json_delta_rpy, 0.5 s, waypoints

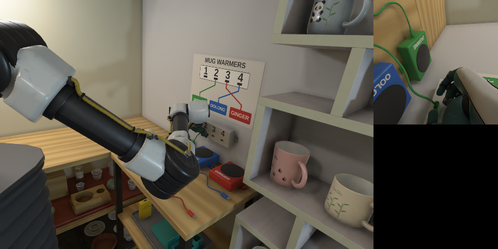R 551 -543 118, 45 -55 -71, 77 64 0, 16, tips 17 26 107, 17 69 108, 6 43 74, -10 40 66, -22 40 59. Base. Camera -296 -460 472, 94 -2 -35, 1 -100 8

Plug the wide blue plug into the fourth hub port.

{"arm": {"position": {"x": -29.8, "y": 31.0, "z": 35.3}, "rotation": {"roll": 2.8, "pitch": 0.7, "yaw": -10.0}, "grip": 0.69, "thumb": {"thumb_x": -1.4, "thumb_y": -33.7, "thumb_z": 17.9}, "index": {"index_x": -1.6, "index_y": 34.4, "index_z": 16.8}, "middle": {"middle_x": 0.0, "middle_y": 0.2, "middle_z": -0.4}, "ring": {"ring_x": -0.7, "ring_y": -0.3, "ring_z": 0.0}, "little": {"little_x": 1.0, "little_y": -1.0, "little_z": 1.0}}}
